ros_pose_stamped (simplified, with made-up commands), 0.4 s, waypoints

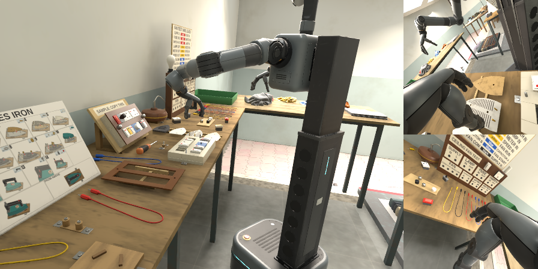R 541 -302 231, -2 0 -100, 94 34 -1, 96, tips 17 -13 122, 29 106 123, 6 107 125, -18 107 121. L 421 345 132, -2 -6 -100, 11 99 -6, 72, tips 17 -3 124, 28 -91 125, 6 -91 125, -13 -40 67. Base. Camera -713 1159 463, 76 -58 -30, -60 -80 6
right_pose: {position: {x: 0.5413, y: -0.3023, z: 0.2309}, orientation: {x: -0.573, y: -0.819, z: 0.004, w: 0.007}}
right_gripper: {position: 0.0960}
right_thumb: {thumb_x: 0.0169, thumb_y: -0.0130, thumb_z: 0.1219}
right_index: {index_x: 0.0291, index_y: 0.1061, index_z: 0.1234}
right_middle: {middle_x: 0.0056, middle_y: 0.1069, middle_z: 0.1248}
right_ring: {ring_x: -0.0180, ring_y: 0.1069, ring_z: 0.1210}
left_pose: {position: {x: 0.4207, y: 0.3449, z: 0.1320}, orientation: {x: -0.057, y: -0.998, z: 0.030, w: 0.009}}
left_gripper: {position: 0.0719}
left_thumb: {thumb_x: 0.0166, thumb_y: -0.0026, thumb_z: 0.1238}
left_index: {index_x: 0.0276, index_y: -0.0910, index_z: 0.1246}
left_middle: {middle_x: 0.0056, middle_y: -0.0910, middle_z: 0.1246}
left_ring: {ring_x: -0.0131, ring_y: -0.0403, ring_z: 0.0666}
base: {forward: 0.0000, left: 0.0000, turn_left: 0.000}

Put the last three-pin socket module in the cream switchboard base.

right_pose: {position: {x: 0.5409, y: -0.3020, z: 0.2305}, orientation: {x: -0.573, y: -0.819, z: 0.004, w: 0.007}}
right_thumb: {thumb_x: 0.0168, thumb_y: -0.0127, thumb_z: 0.1219}
right_index: {index_x: 0.0291, index_y: 0.1059, index_z: 0.1235}
right_middle: {middle_x: 0.0056, middle_y: 0.1064, middle_z: 0.1247}
right_ring: {ring_x: -0.0180, ring_y: 0.1068, ring_z: 0.1211}
left_pose: {position: {x: 0.5363, y: 0.3152, z: 0.1313}, orientation: {x: 0.202, y: -0.979, z: 0.021, w: 0.002}}
left_gripper: {position: 0.0725}
left_thumb: {thumb_x: 0.0158, thumb_y: -0.0021, thumb_z: 0.1237}
left_index: {index_x: 0.0275, index_y: -0.0917, index_z: 0.1246}
left_middle: {middle_x: 0.0056, middle_y: -0.0906, middle_z: 0.1246}
left_ring: {ring_x: -0.0133, ring_y: -0.0404, ring_z: 0.0661}
base: {forward: -0.0001, left: 0.0001, turn_left: 0.000}
